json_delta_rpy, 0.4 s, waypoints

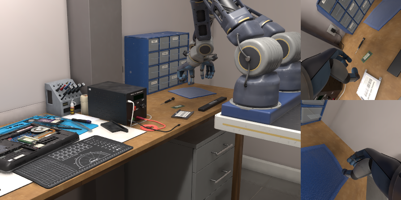R 723 -475 838, 6 -1 -100, -11 -99 0, 24, tips 13 22 104, 17 58 105, 3 59 105, -10 61 102. L 616 -112 874, 0 0 -100, -98 18 0, 12, tips 14 -22 90, 14 -57 92, 6 -36 62, -9 -34 55. Camera -233 1266 1238, 58 -77 -26, -80 -61 0

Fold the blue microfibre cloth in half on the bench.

{"right": {"position": {"x": 24.1, "y": -24.6, "z": -29.2}, "rotation": {"roll": 0.0, "pitch": -0.7, "yaw": -12.3}, "grip": 0.37, "thumb": {"thumb_x": 0.0, "thumb_y": -3.5, "thumb_z": 0.8}, "index": {"index_x": 0.0, "index_y": 2.2, "index_z": 1.0}, "middle": {"middle_x": 0.0, "middle_y": 2.3, "middle_z": 0.5}, "ring": {"ring_x": 0.0, "ring_y": -0.1, "ring_z": 0.0}}, "left": {"position": {"x": 0.2, "y": 0.0, "z": 0.0}, "grip": 0.16, "thumb": {"thumb_x": 0.1, "thumb_y": 0.6, "thumb_z": -0.6}, "index": {"index_x": 0.4, "index_y": 0.0, "index_z": 0.2}, "middle": {"middle_x": 0.0, "middle_y": 0.0, "middle_z": 0.1}, "ring": {"ring_x": 0.0, "ring_y": -0.4, "ring_z": -0.2}}}
